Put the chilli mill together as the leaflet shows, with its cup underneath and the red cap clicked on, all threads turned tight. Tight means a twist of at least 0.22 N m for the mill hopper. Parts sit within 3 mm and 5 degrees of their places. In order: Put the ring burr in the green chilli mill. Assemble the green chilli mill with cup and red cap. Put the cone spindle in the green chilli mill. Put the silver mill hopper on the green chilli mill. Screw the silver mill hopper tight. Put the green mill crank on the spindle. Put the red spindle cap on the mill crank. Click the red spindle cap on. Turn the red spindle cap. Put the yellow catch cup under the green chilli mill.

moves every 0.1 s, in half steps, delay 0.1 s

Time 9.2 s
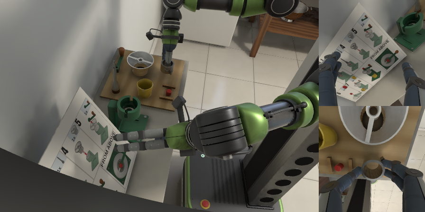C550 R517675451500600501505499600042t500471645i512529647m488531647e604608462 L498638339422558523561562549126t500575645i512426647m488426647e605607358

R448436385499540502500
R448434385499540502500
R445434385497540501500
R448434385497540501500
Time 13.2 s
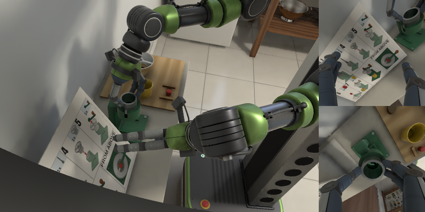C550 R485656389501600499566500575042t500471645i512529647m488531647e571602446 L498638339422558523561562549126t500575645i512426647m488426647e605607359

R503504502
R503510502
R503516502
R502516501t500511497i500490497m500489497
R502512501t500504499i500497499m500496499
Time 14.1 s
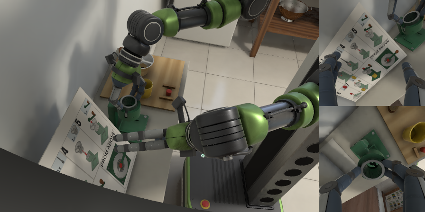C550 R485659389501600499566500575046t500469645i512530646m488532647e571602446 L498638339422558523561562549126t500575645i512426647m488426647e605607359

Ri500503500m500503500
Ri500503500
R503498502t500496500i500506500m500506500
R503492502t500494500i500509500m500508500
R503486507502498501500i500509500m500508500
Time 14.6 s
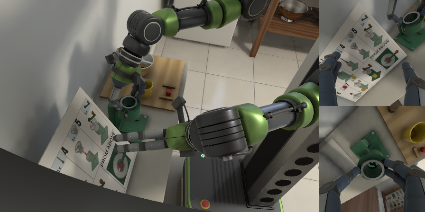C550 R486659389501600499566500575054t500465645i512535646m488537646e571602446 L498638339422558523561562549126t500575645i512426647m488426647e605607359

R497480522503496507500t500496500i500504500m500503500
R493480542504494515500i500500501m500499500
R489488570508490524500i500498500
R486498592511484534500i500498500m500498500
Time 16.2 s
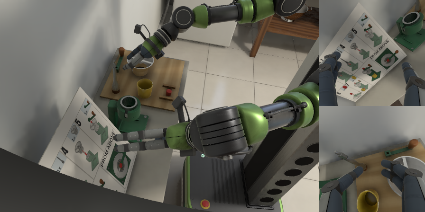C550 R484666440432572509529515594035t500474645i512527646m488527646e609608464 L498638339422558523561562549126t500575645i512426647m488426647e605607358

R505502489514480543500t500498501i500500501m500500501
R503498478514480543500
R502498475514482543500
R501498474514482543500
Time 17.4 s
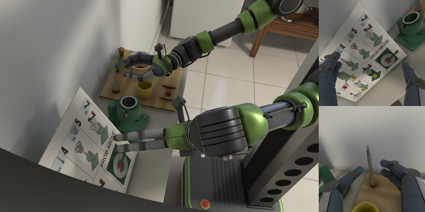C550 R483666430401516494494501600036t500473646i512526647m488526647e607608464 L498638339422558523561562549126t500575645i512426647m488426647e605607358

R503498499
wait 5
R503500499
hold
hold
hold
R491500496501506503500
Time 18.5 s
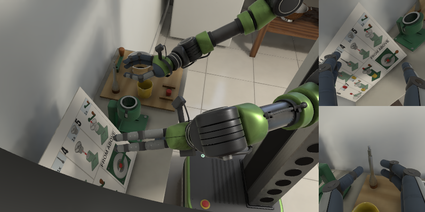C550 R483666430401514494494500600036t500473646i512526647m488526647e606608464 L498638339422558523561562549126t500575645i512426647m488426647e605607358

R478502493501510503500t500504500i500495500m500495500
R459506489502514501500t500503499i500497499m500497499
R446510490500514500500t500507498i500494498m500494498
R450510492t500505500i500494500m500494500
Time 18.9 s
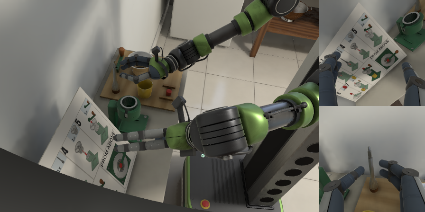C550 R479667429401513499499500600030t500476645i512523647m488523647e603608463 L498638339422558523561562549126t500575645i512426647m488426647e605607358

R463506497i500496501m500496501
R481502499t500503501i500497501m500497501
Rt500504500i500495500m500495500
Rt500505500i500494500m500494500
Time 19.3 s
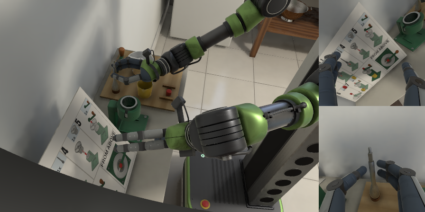C550 R473668428401513502502500600020t500481645i512518647m488518647e595608461 L498638339422558523561562549126t500575645i512426647m488426647e605607358

R502500501t500505500i500494500m500494500
Rt500504500i500495500m500494500
Rt500505500i500494499m500494499
Rt500499500i500494499m500499499
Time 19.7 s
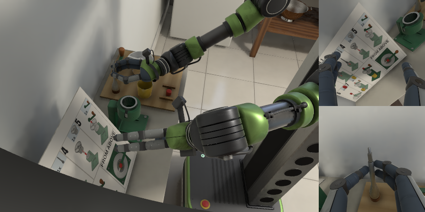C550 R473668428401513502502500600009t500486645i512512647m488512647e595608461 L498638339422558523561562549126t500575645i512426647m488426647e605607359

Rt500503499i500497499m500496499
Rt500508496i500495497m500493497
Rt500514494i500492496m500490496
Rm500490496
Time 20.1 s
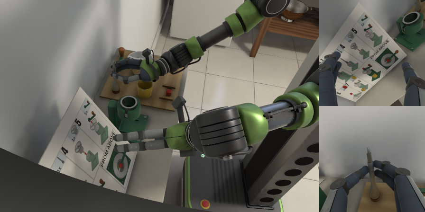C550 R473668428401513502502500600007t500486645i512510646m488511647e595608461 L498638339422558523561562549126t500575645i512426647m488426647e605607358

Ri500491497
hold
hold
R502490501
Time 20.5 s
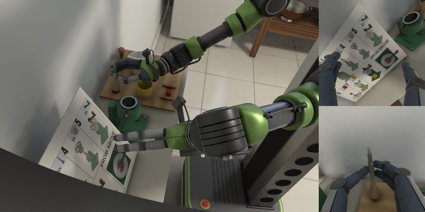C550 R473668428401513502502500600006t500487645i512510646m488511647e595608461 L498638339422558523561562549126t500575645i512426647m488426647e605607358

R503480499
R505462493502498501500
R507442483502496501500
R515424467500488500500
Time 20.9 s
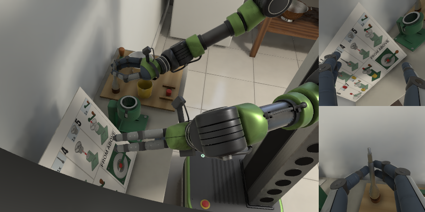C550 R473665428401514502502500600006t500487645i512510647m488511647e597608462 L498638339422558523561562549126t500575645i512426647m488426647e605607358

R524414451500480500500
R529406435499470502500
R532404425499464502500
R535404420500460500500
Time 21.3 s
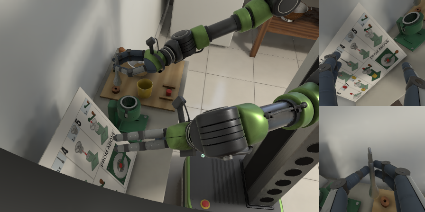C550 R476651419401514490490500599006t500487645i512510647m488511647e604608464 L498638339422558523561562549126t500575645i512426647m488426647e605607359

R536406415500456500500
R536412415500454500500
R536424415500454500500
R534454419500458500500
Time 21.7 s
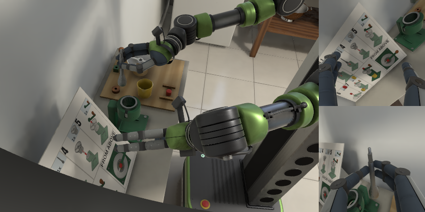C550 R482636405407514466466500594006t500487645i512510647m488511647e608608465 L498638339422558523561562549126t500575645i512426647m488426647e605607358

R532482425500462500500
R526504438500470500500
R520514456500480500500
R512512475500488500500
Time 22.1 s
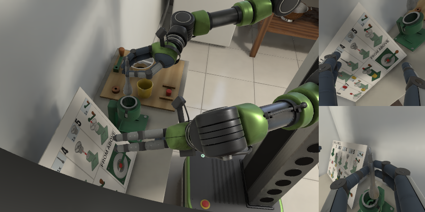C550 R487633392416514448448500585006t500487645i512510647m488511647e605608464 L498638339422558523561562549126t500575645i512426647m488426647e605607358

hold
hold
hold
hold
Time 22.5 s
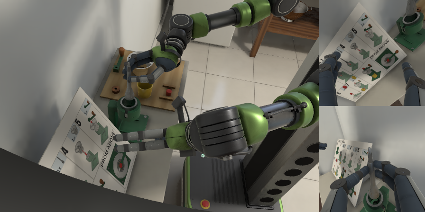C550 R488634390418514445445500583006t500487645i512510647m488511647e603608464 L498638339422558523561562549126t500575645i512426647m488426647e605607358

R500504500
R501512498501500503500
R499530497
R501544498501500503500
R501554498
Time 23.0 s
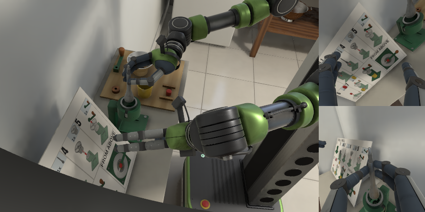C550 R487636390417514445445499583006t500487645i512510647m488511647e603608463 L498638339422558523561562549126t500575645i512426647m488426647e605607358

R503556499
R503548499
R503540499
R502528501
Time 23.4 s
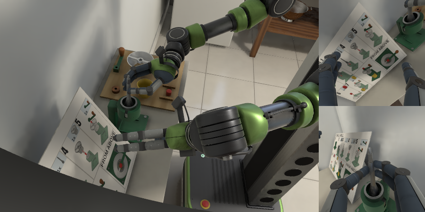C550 R487646389417513445445499583006t500487645i512510647m488511647e600608462 L498638339422558523561562549126t500575645i512426647m488426647e605607358

R502518501
hold
hold
hold
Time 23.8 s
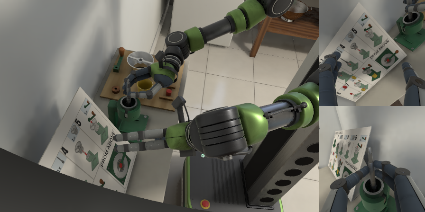C550 R487649389417513445445499583006t500487645i512510647m488511647e598608462 L498638339422558523561562549126t500575645i512426647m488426647e605607358

hold
R502500501t500506498i500495498m500495498
Rt500499500i500499500m500499500
Rt500498500i500502500m500502500
Rt500497500i500503500m500503500
Rt500497500i500504500m500504500
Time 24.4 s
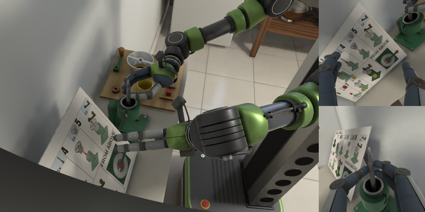C550 R487650389417513445445499583009t500486645i512511647m488512647e598608462 L498638339422558523561562549126t500575645i512426647m488426647e605607358

Ri500503500
Rt500499500i500504500m500503500
hold
R506498502t500493501i500509500m500508500
R512496508502500501500t500484501i500516500m500516500
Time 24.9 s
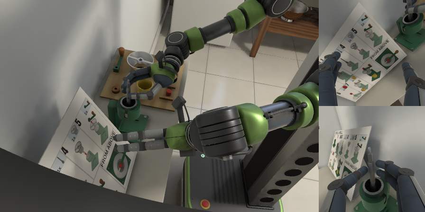C550 R487650389417513445445499583017t500483645i512517647m488517647e598608462 L498638339422558523561562549126t500575645i512426647m488426647e605607358

R519496515503496502500t500477501i500523500m500523500
R522496527508490506500t500473500i500526500m500526500
R520498535515480510500t500472499i500527499m500528499
R512504539521472512500t500474499i500528499m500528499
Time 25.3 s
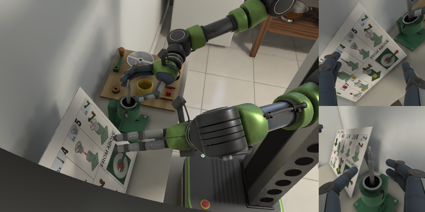C550 R490649392419513443442496581069t500456646i512542647m488542648e600608462 L498638339422558523561562549126t500575645i512426647m488426647e605607358

R505508539526466515500t500480499i500520499m500521499
R501510542529464515500i500512499
R501510542529462515500
R499508540529462515500i500502500
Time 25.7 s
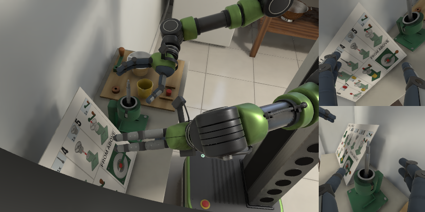C550 R491651398430516431429479567116t500433645i512566646m488566647e598608462 L498638339422558523561562549126t500575645i512426647m488426647e605607358

R499508540530462516500
R499508540530462516500
R499508540530462516500
R499508540530462516500
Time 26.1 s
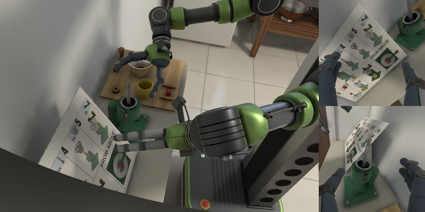C550 R491652404444523420419463546118t500432645i512567646m488567647e591607462 L498638339422558523561562549126t500575645i512426647m488426647e605607358

R499508540530462516500
R499508540530462516500
R500508539529462515500
R500508539529464515500
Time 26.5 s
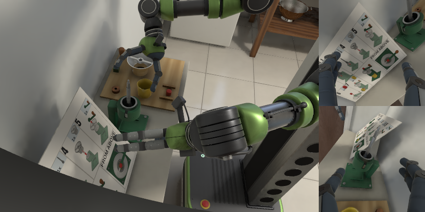C550 R491654411460532414416449520118t500432645i512567647m488567647e583606463 L498638339422558523561562549126t500575645i512426647m488426647e605607359

R500508539530464516500
R502506540530462516500
R500506539530462516500
R501506537530462516500
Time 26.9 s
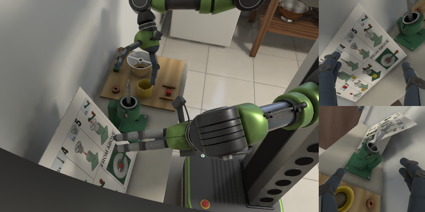C550 R491656417475544414420441493118t500432645i512567647m488567647e576605463 L498638339422558523561562549126t500575645i512426647m488426647e605607359

R501506537529462517500
R501506537530462516500
R501506537530462516500
R501508537530462516500
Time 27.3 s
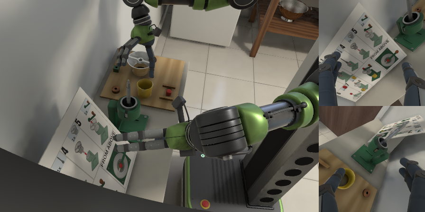C550 R491657423487555417428437469118t500432645i512567647m488567647e571603463 L498638339422558523561562549126t500575645i512426647m488426647e605607359

R501508537530462516500
R501506537529462517500
R501506537529462517500
R504508537530462516500
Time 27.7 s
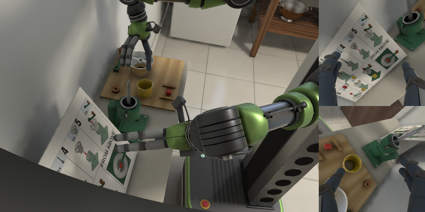C550 R491659430500569428446439442118t500432645i512567647m488567647e568602462 L498638339422558523561562549126t500575645i512426647m488426647e605607359

R504508537530462516500
R502508536530462516500
R502508536529462515500
R502508536529462515500
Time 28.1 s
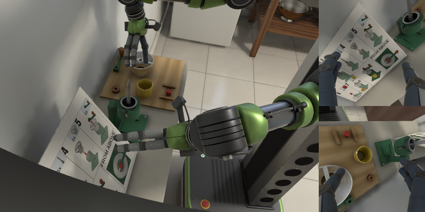C550 R492661436507581441466447422118t500432645i512567647m488567647e568602461 L498638339422558523561562549126t500575645i512426647m488426647e605607359

R504508537529462517500
R504510537529462517500
R505512535529462517500
R505512535530462516500
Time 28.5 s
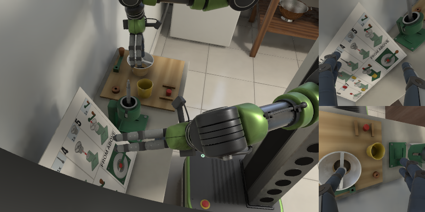C550 R492663442511589455486457411118t500432645i512567647m488567647e570603460 L498638339422558523561562549126t500575645i512426647m488426647e605607359

R504512537529464517500
R504512537529464517500
R504512537529462517500
R507514536530462516500
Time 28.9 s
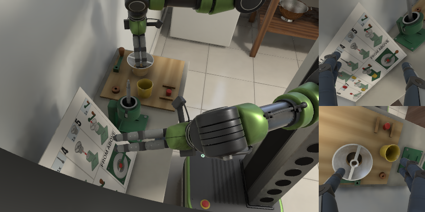C550 R492665449509596475513474404118t500432645i512567647m488567647e574604459 L498638339422558523561562549126t500575645i512426647m488426647e605607359

R505512535530462516500
R506512533528464516500
R504510529524470514500
R506508523518478510500
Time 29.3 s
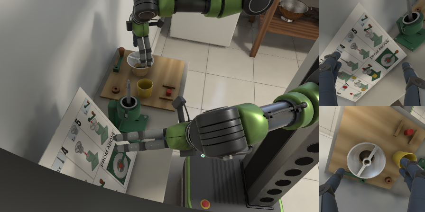C550 R493667455505600491532490406118t500432645i512567647m488567647e581606459 L498638339422558523561562549126t500575645i512426647m488426647e605607359

R503506514512486508500
hold
hold
R502498501
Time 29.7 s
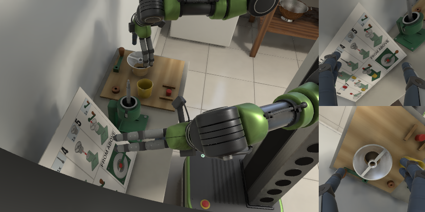C550 R493669458500600500542500409118t500432645i512567647m488567647e585606459 L498638339422558523561562549126t500575645i512426647m488426647e605607359

R502498501500500500500
hold
R502500501500498500500
R503508499500494500500
R503518499500490500500t500505500i500496500m500496500
R503534499500488500500t500504501i500497501m500498501
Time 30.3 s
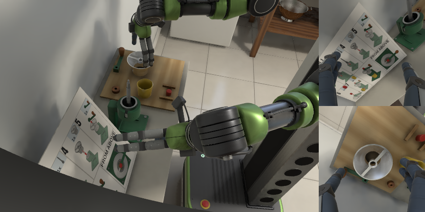C550 R493669458500600500543500410118t500432645i512567647m488567647e585607459 L498638339422558523561562549126t500575645i512426647m488426647e605607359

R501544498500488500500t500508501i500494501m500495501
R501542498500490500500t500506500i500494500m500494500
R501532498t500511499i500490499m500490499
R502518501t500510499i500490499m500490499
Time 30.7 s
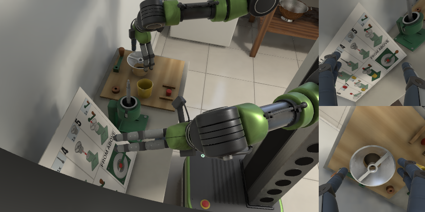C550 R493675457500600500549500413105t500440646i512561647m488562647e585607459 L498638339422558523561562549126t500575645i512426647m488426647e605607359

Rt500499500i500501500m500501500
Rt500504501i500498501m500498501
Rt500510502i500493502m500494502
Rt500514501i500490501m500490501
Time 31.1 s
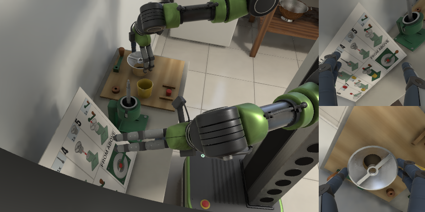C550 R493678457500600500550500414098t500443645i512558647m488558647e585607459 L498638339422558523561562549126t500575645i512426647m488426647e605607359

hold
Rt500514500i500489500m500489500
hold
Ri500489501m500489501
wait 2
R501490496500498500500
R500478490500496500500
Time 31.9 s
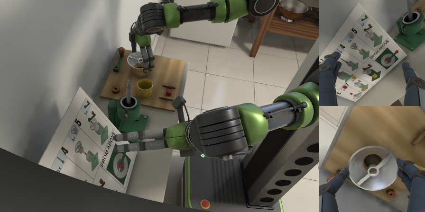C550 R493678457500600500550500414093t500446645i512556647m488556647e585607459 L498638339422558523561562549126t500575645i512426647m488426647e605607359

R498456472500486500500
R495436451500476500500
R493418428500466500500
R493408411500458500500
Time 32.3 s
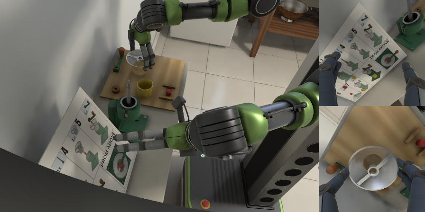C550 R492671452500600500558500418093t500446645i512556647m488556647e586607459 L498638339422558523561562549126t500575645i512426647m488426647e605607359

R493402401500454500500
R492400398500450500500
R490400397497450501500
R490400397497450501500
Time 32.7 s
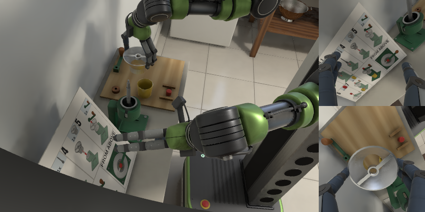C550 R491655436500600501577500436093t500446645i512556647m488556647e585606457 L498638339422558523561562549126t500575645i512426647m488426647e605607359

R492400398498450499500
R493400396500450500500
R493400396500450500500
R493400396500450500500
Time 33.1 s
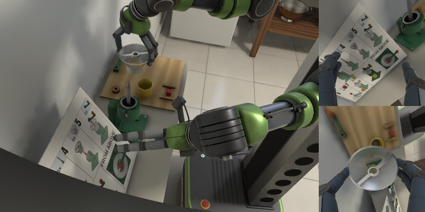C550 R489641421500600500590500457093t500446645i512556647m488556647e580605452 L498638339422558523561562549126t500575645i512426647m488426647e605607359

R492400398498450499500
R491400400498452499500
R492406405497452501500
R493420411499450502500
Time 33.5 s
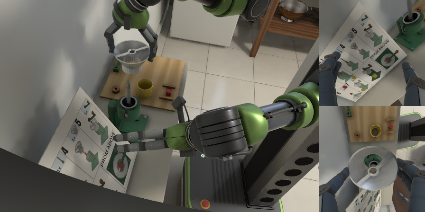C550 R487622402500600501599500488093t500446645i512556647m488556647e572601444 L498638339422558523561562549126t500575645i512426647m488426647e605607359

R497452430500450500500
R498484450500450500500
R501520474498456499500
R502546487497462501500
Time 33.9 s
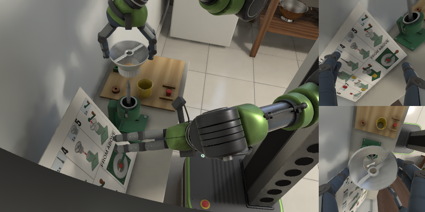C550 R486615390500600501599500516093t500446645i512556647m488556647e567598438 L498638339422558523561562549126t500575645i512426647m488426647e605607359

R502568497497472501500
R503574499
R503566502500492500500
R502548501
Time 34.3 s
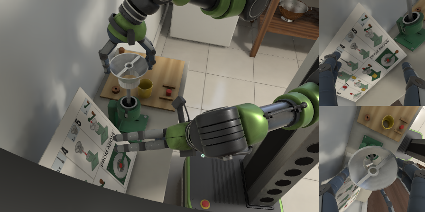C550 R486626389500600500595500531093t500446645i512556647m488556647e569600440 L498638339422558523561562549126t500575645i512426647m488426647e605607359

R502528501
hold
hold
hold
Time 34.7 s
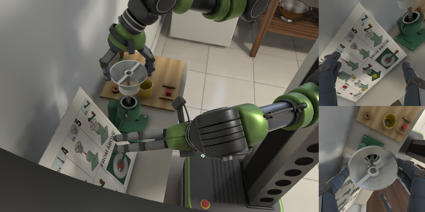C550 R486631389500600500595500532093t500446645i512556647m488556647e571600442 L498638339422558523561562549126t500575645i512426647m488426647e605607359

hold
hold
hold
R502496504
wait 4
R502504501
R502512501t500511501i500490501m500490501
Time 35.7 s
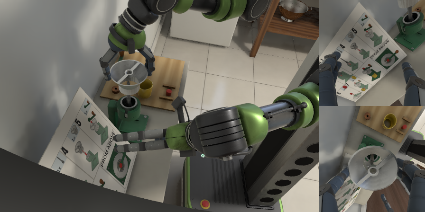C550 R486631389500600500595500532093t500446645i512556647m488556647e571600442 L498638339422558523561562549126t500575645i512426647m488426647e605607359

R500528500
R499544502t500510501i500491501m500491501
R499558502
R501566503
